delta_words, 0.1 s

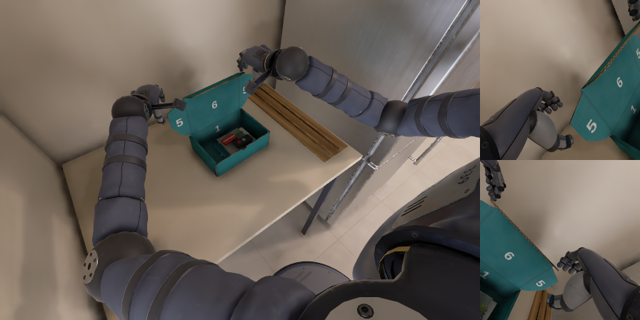R 25 414 648, -7 87 49, -59 -43 68, 58, tips 15 10 124, 21 83 126, 4 84 125, -13 84 122, -28 86 109. L -251 469 560, -4 92 39, 16 39 -91, 59, tips 15 -10 125, 21 -83 125, 4 -84 125, -12 -84 121, -27 -86 109. Base. Camera 1474, -1 79 61, 100 2 0

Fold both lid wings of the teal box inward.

R right 8 down 6 away 23 tipnear 5 ccw 3 tipright 3 close 1t500499500i500500500m500500500r500500500l500500500 L right 0t501500500i500500500m500500500r499500500l500500500 B500500500
